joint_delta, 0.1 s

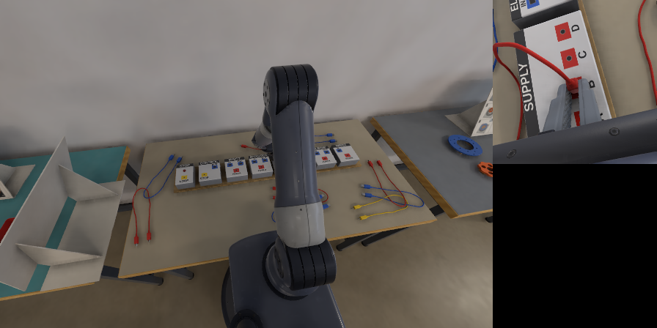R joints 1 53 94 -55 48 133, 490 -146 79, -1 -62 -79, -100 1 0, 12. Torso joints 573. Base. Head -10 54. Camera 14 141 769, 58 -10 -81, -18 -98 0

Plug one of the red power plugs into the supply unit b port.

R500499499501502498488 B500500500 E501500
